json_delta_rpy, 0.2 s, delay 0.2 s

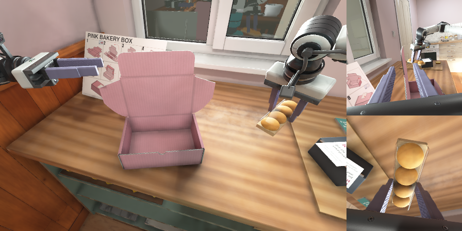R 504 -389 133, 23 -34 -91, 83 56 0, 54. L 584 166 272, 0 -100 0, -100 0 2, 44. Base. Camera 154 -8 455, 75 -7 -66, -9 -100 0

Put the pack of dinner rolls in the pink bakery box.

{"right": {"position": {"x": -7.7, "y": 55.1, "z": 0.4}, "rotation": {"roll": 0.3, "pitch": 0.0, "yaw": -6.3}, "grip": 0.35}}
